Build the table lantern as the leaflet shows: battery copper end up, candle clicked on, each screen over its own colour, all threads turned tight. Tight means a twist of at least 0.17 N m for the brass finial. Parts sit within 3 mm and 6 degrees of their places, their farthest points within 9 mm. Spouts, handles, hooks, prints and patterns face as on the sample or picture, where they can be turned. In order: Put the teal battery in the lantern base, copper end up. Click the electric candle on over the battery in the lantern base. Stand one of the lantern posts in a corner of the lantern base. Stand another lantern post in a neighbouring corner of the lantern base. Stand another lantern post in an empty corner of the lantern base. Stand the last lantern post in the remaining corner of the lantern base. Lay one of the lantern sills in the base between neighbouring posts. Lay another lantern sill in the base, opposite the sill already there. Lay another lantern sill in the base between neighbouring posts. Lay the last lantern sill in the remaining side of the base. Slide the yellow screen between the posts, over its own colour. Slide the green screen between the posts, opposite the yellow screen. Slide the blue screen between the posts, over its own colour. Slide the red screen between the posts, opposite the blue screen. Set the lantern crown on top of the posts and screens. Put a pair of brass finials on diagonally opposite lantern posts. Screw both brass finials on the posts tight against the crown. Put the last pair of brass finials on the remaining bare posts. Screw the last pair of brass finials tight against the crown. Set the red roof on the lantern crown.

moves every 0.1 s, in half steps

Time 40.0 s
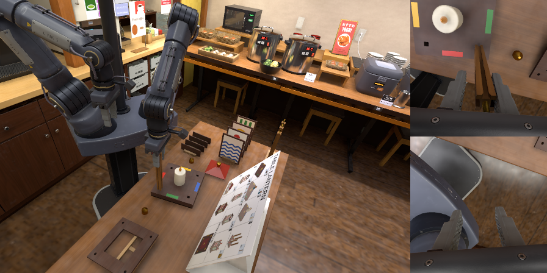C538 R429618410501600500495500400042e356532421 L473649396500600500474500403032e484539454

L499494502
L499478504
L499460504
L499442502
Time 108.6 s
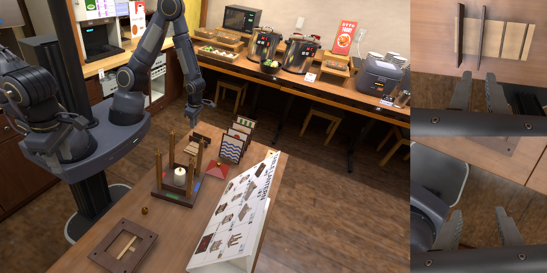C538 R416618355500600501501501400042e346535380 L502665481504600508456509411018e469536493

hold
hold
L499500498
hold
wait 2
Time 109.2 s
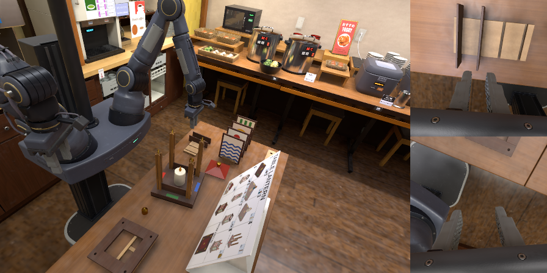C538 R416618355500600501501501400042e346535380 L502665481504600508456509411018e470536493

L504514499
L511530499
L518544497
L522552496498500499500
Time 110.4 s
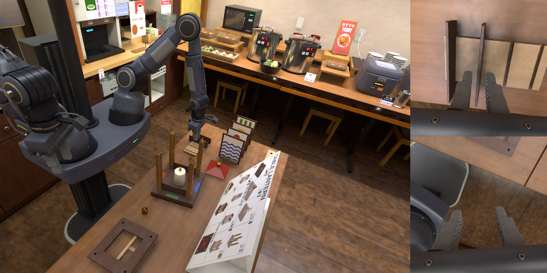C538 R416618355500600501501501400042e346535380 L508683480504600508456509411010e488549483

hold
hold
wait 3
L500496500
L500480500
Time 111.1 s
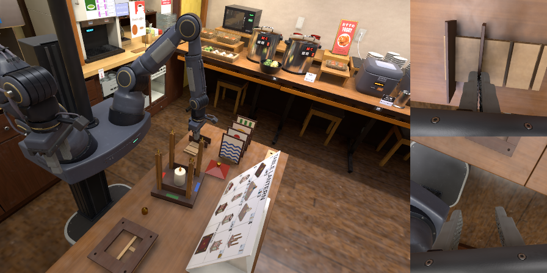C538 R416618355500600501501501400042e346535380 L508683480504600508456509411003e488549483

L498464499
L499456496500504500500
L502456486500512500500
L507450469500522500500
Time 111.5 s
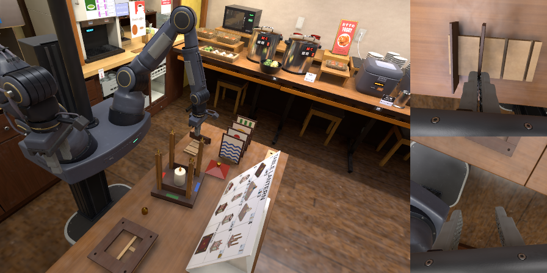C538 R416618355500600501501501400042e346535380 L508675479504600508452509413003e481543487

L512442451500530500500
L513436439500536500500
L515436434500538500500
L516438432500538500500
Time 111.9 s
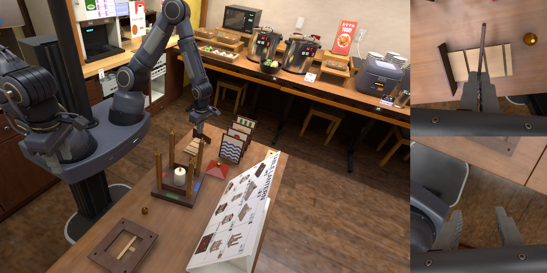C538 R416618355500600501501501400042e346535380 L511662466506600507432509427003e474538489

L518438430500540500500
L516438430500540500500
L516438430498538499500
L516440430498538499500
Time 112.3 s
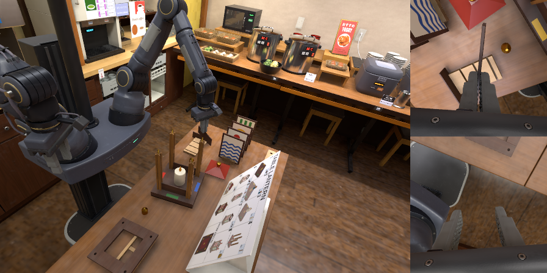C538 R416618355500600501501501400042e346535380 L515649451507600505414509450003e471536489

L517440428500540500500
L517442428500538500500
L516442430500538500500
L516440430498538499500
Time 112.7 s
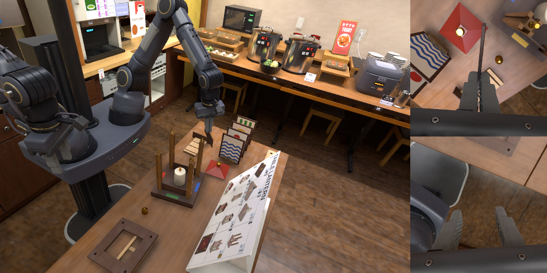C538 R416618355500600501501501400042e346535380 L518637436508600502403509476003e472537486

L517440428500538500500
L517440428501540498500
L516442430501538498500
L515444434498536499500
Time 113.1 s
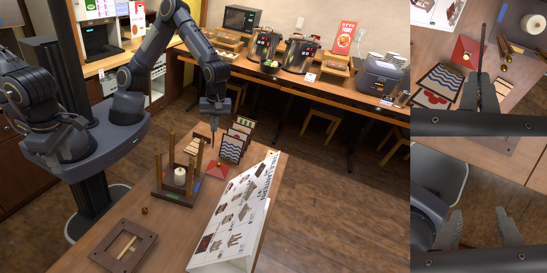C538 R416618355500600501501501400042e346535380 L522624420509600500401509505003e474538480

L514448437498534499500
L511460453500526500500
L507474469500518500500
L503486484
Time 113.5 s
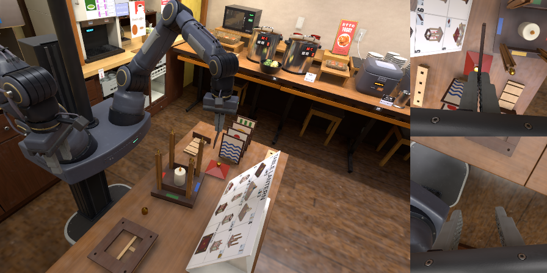C538 R416618355500600501501501400042e346535380 L525615409508600498404509525003e477541475

hold
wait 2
L498498501
L496500501
L484504497
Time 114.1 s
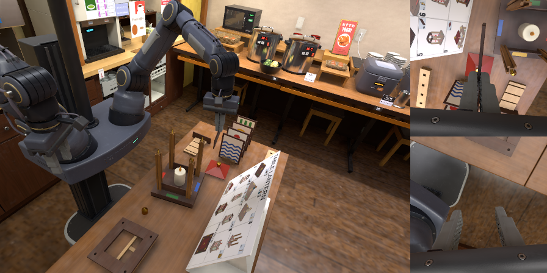C538 R416618355500600501501501400042e346535380 L525615409509600498404509526003e477541474

L468508495
L449514489499500502500
L435520485501500502500
L440520485501502502500
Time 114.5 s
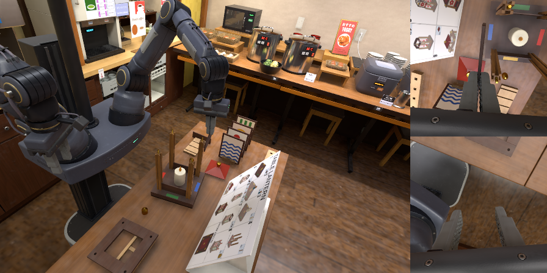C538 R416618355500600501501501400042e346535380 L515618406508600498404508526003e475539474

L453518489
L471520494499500502500
L484522499
L493524502
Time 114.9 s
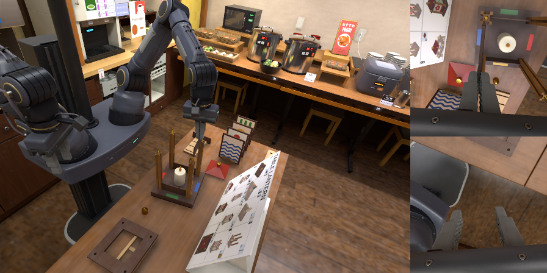C538 R416618355500600501501501400042e346535380 L508623405507600499404507526003e474539473

L498524501
L499516502
hold
hold
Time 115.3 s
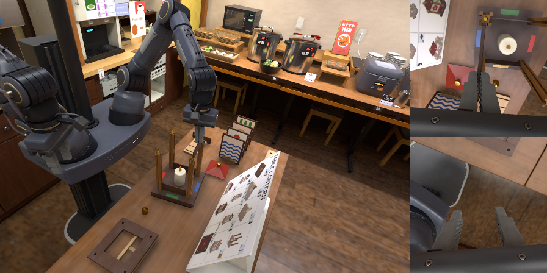C538 R416618355500600501501501400042e346535380 L508626404507600499404507526003e475539472

hold
hold
L497500503
L497502503
L499508504
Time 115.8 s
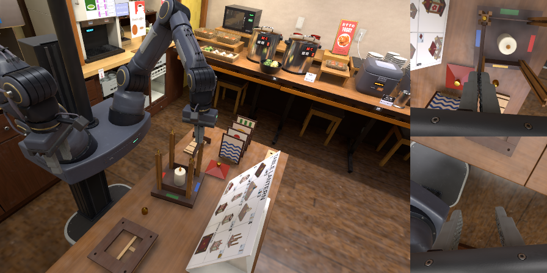C538 R416618355500600501501501400042e346535380 L508627405507600498404507526003e475539472

L499514504
L499524502
L499532502
L497544503
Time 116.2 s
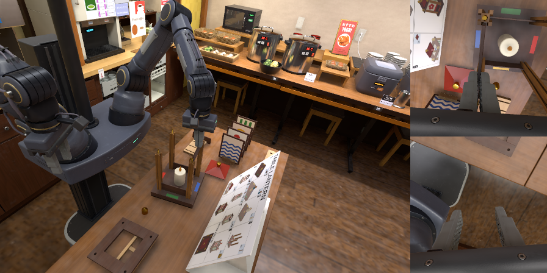C538 R416618355500600501501501400042e346535380 L508633405506600499404507526003e476541471

L497552503
L498558501
L499562502
L499560502
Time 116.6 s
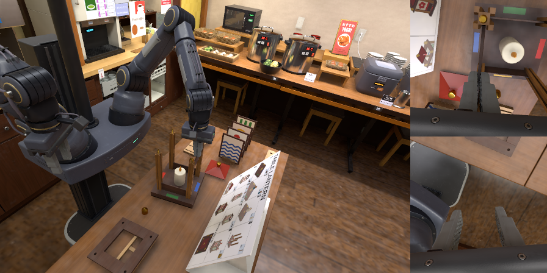C538 R416618355500600501501501400042e346535380 L508646405506600499404507526003e480544468

L499562502e523524484
L498560501
L497560503
L498558501499500498500
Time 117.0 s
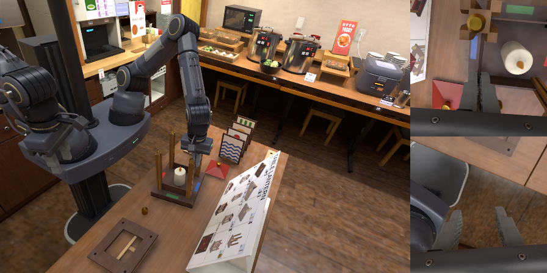C538 R416618355500600501501501400042e346535380 L508659405507600499404507526003e484549463

L499556502
L499552502499500498500
L499550504
L497542503499500498500
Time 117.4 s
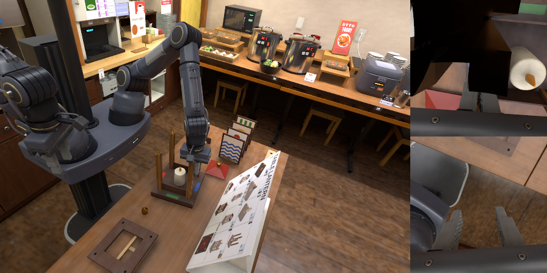C538 R416618355500600501501501400042e346535380 L508670405508600498404508526003e487554458

L498538501
L499532502
L499526502
L499516502
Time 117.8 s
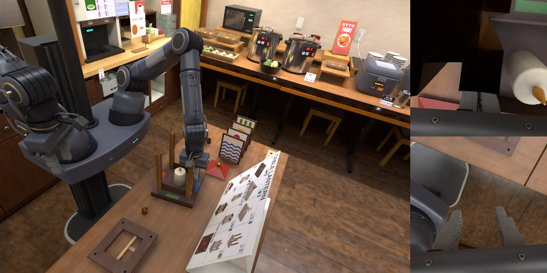C538 R416618355500600501501501400042e346535380 L508677405509600498404509526003e489557454

hold
hold
L499498502500500500515
hold
L499496502
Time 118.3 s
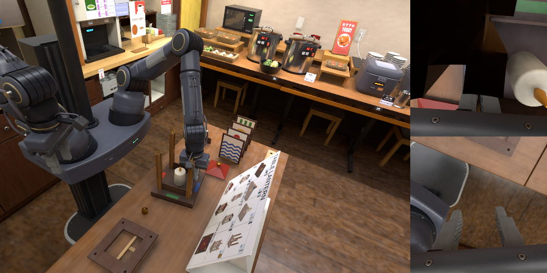C538 R416618355500600501501501400042e346535380 L508677405509600498404509526011e489558454

hold
hold
L498494501
L498478501
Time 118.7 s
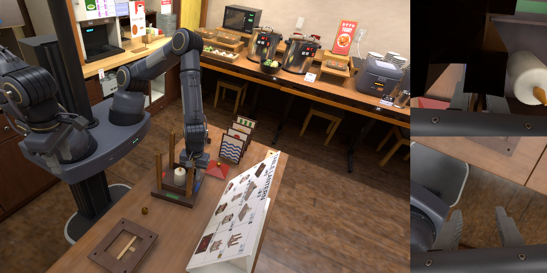C538 R416618355500600501501501400042e346535380 L508676405509600498404509526018e489558454

L498458501
L499432502
L499408502
L499394502500498500500
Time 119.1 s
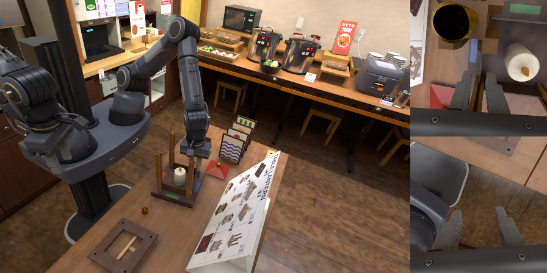C538 R416618355500600501501501400042e346535380 L508660405509600498404509526018e485551461

L499390502500496500500
L498390506500484500500
L498386514500470500500
L499392527500464500500
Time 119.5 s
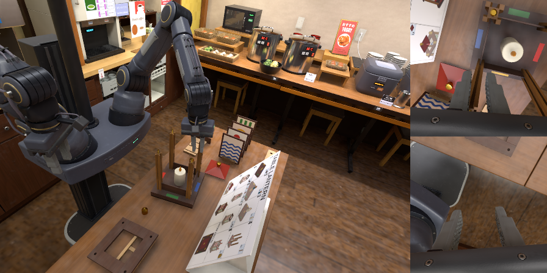C538 R416618355500600501501501400042e346535380 L508637407509600499401509511018e477541470

L498400541502464501500
L498412558502464501500
L496432570500466500500
L496464584500468500500
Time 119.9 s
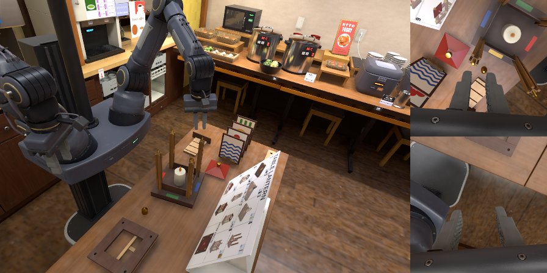C538 R416618355500600501501501400042e346535380 L508620419509600501402509485018e467534481

L496496593500468500500
L496526599500466500500
L495544603500464500500
L496554599502464501500
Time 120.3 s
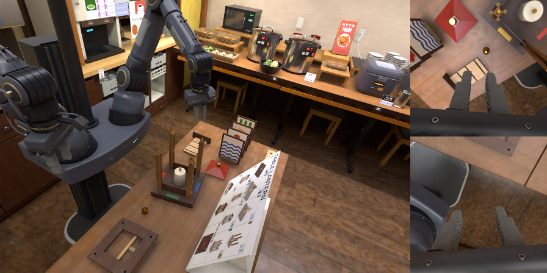C538 R416618355500600501501501400042e346535380 L507626441509600503409509461018e460532492

L496556594502464501500
L496560593500464500500
L496564593500464500500
L496568593500464500500
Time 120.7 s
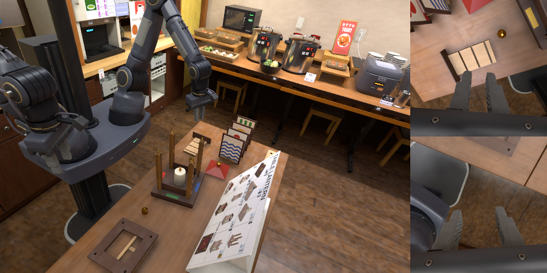C538 R416618355500600501501501400042e346535380 L507640460507600506422509438018e458532498

L495568588500464500500
L496568586500464500500
L496570586500462500500
L496568584501464498500
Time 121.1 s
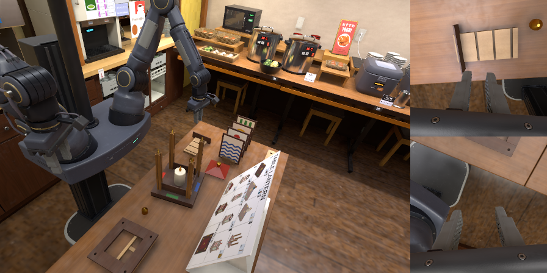C538 R416618355500600501501501400042e346535380 L507655479505600507442509419018e462534498

L495562576501468498500
L496548557500476500500
L497532539502484501500
L498516520502492501500
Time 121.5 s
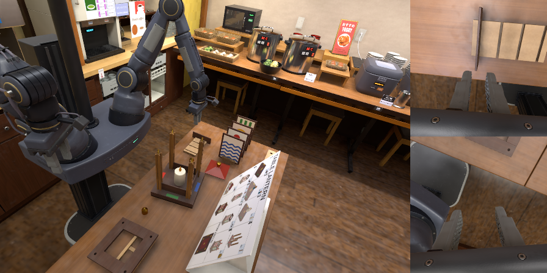C538 R416618355500600501501501400042e346535380 L506665490504600508456509411018e469537498

hold
hold
L500498500
L500500500
L504512499
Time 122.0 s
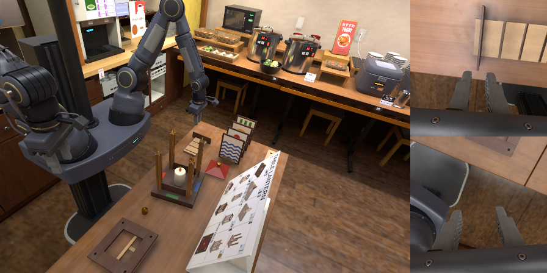C538 R416618355500600501501501400042e346535380 L506665490504600508456509411018e470537498

L511528497
L518544497498500499500
L520552495
L518546497
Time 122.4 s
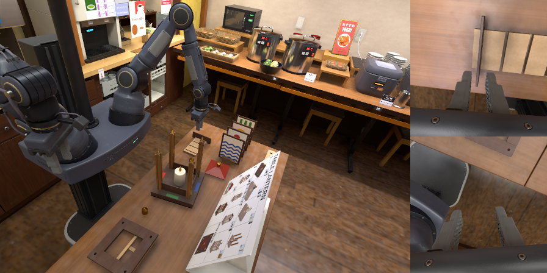C538 R416618355500600501501501400042e346535380 L510675489504600508456508411018e479543495

L511536497
L506528500
L502524501
L501522502
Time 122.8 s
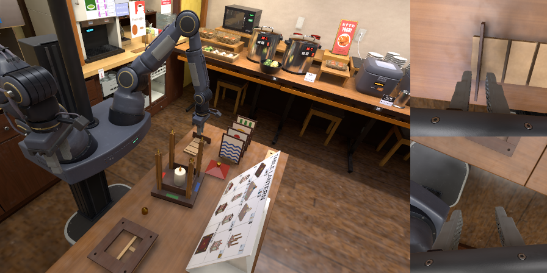C538 R416618355500600501501501400042e346535380 L512681489504600508456508411018e486548492

L501520504500500500482
L499512502
hold
hold
